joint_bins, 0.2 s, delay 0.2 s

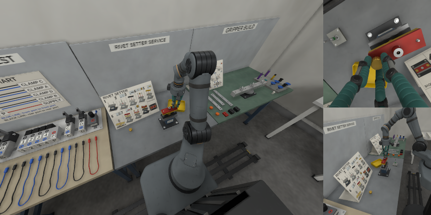R joints 44 -30 20 113 -14 55 -44, 489 -186 198, 0 0 -100, -27 96 0, 25. Torso joints 791. Camera 12 138 823, 60 -26 -75, -40 -92 0

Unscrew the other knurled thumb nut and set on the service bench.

136 117 131 123 128 130 38 31 128
